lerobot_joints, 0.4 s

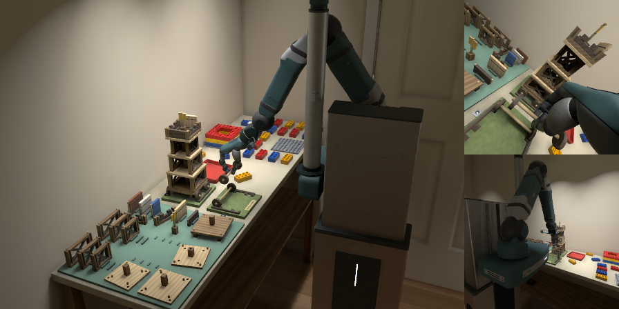R joints -90 26 128 -12 2, 44 490 124, -2 3 -100, 3 100 3, 4, tips 15 38 124, 21 56 125, 5 57 125. Torso joints 676. Base. Camera -1350 -123 931, 82 36 -44, 38 -92 -3
{"j1.pos": -89.9, "j2.pos": 25.5, "j3.pos": 128.2, "j4.pos": -12.2, "j5.pos": 2.2, "grip.pos": 4, "thumb_x.pos": 14.8, "thumb_y.pos": 37.7, "thumb_z.pos": 124.5, "index_x.pos": 21.1, "index_y.pos": 56.1, "index_z.pos": 125.2, "middle_x.pos": 4.6, "middle_y.pos": 56.7, "middle_z.pos": 125.3, "t1.pos": 676.5, "forward.pos": 0.0, "left.pos": 0.0, "turn_left.pos": 0.0}

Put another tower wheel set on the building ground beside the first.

{"j1.pos": -90.7, "j2.pos": 26.4, "j3.pos": 128.7, "j4.pos": -10.1, "j5.pos": 3.9, "grip.pos": 0, "thumb_x.pos": 15.5, "thumb_y.pos": 45.8, "thumb_z.pos": 122.1, "index_x.pos": 20.2, "index_y.pos": 50.7, "index_z.pos": 123.5, "middle_x.pos": 3.9, "middle_y.pos": 52.9, "middle_z.pos": 123.4, "t1.pos": 676.5, "forward.pos": 0.2, "left.pos": 0.0, "turn_left.pos": 0.0}
